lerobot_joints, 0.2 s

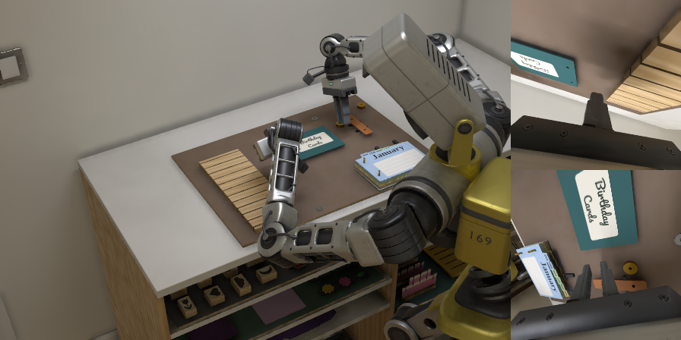R joints 103 44 -113 60 -58 97 -50, 492 -318 63, -31 22 -92, 83 -40 -38, 17. L joints 58 6 -53 88 33 -77 35, 567 -70 69, 58 -39 -71, 45 89 -12, 0. Torso joints 312. Base. Camera -407 1191 1172, 51 -63 -59, -80 -60 -5
{"right_j1.pos": 102.7, "right_j2.pos": 43.5, "right_j3.pos": -113.0, "right_j4.pos": 60.4, "right_j5.pos": -58.1, "right_j6.pos": 97.4, "right_j7.pos": -49.6, "right_grip.pos": 15, "left_j1.pos": 58.3, "left_j2.pos": 5.7, "left_j3.pos": -52.9, "left_j4.pos": 87.7, "left_j5.pos": 32.8, "left_j6.pos": -76.7, "left_j7.pos": 35.5, "left_grip.pos": 0, "t1.pos": 312.3, "forward.pos": 0.0, "left.pos": 0.0, "turn_left.pos": 0.0}

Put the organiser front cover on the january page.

{"right_j1.pos": 101.6, "right_j2.pos": 41.7, "right_j3.pos": -113.2, "right_j4.pos": 59.5, "right_j5.pos": -60.4, "right_j6.pos": 95.9, "right_j7.pos": -50.9, "right_grip.pos": 15, "left_j1.pos": 63.1, "left_j2.pos": -3.0, "left_j3.pos": -55.8, "left_j4.pos": 74.7, "left_j5.pos": 30.1, "left_j6.pos": -76.9, "left_j7.pos": 35.3, "left_grip.pos": 0, "t1.pos": 311.9, "forward.pos": 0.0, "left.pos": 0.0, "turn_left.pos": 0.0}
